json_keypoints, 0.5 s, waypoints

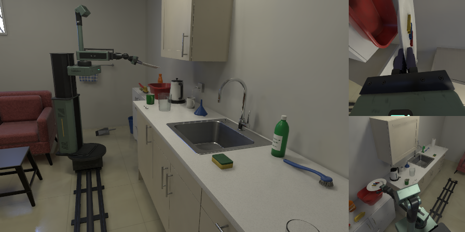R 625 175 1265, 89 26 -38, 36 12 93, 6. Base. Camera 1082 -2506 1441, -2 96 -28, 100 3 3
{"arm": {"points": [518.8, 143.7, 1310.2, 620.7, 173.7, 1252.9, 630.0, 176.8, 1277.0]}, "base": [0.0, 0.0, 0.000]}

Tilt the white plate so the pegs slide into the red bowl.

{"arm": {"points": [513.5, 168.5, 1310.8, 615.2, 204.8, 1257.6, 622.1, 207.5, 1276.3]}, "base": [0.0, -0.2, 0.000]}
